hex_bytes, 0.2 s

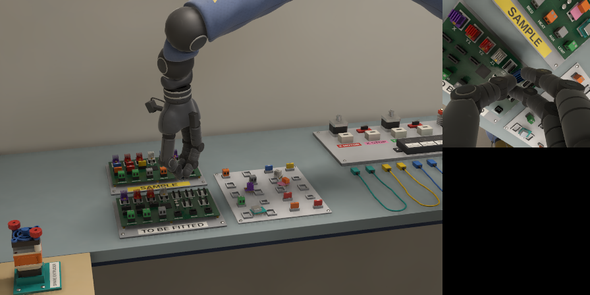R -96 696 1526, 1 99 11, 58 -10 81, 0, tips 0 -11 175, 15 16 178, -15 -2 173. Base. Camera 774, 0 39 92, 100 1 0

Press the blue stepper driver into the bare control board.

82379D881807842610FFF800800800800800800800800800800800800
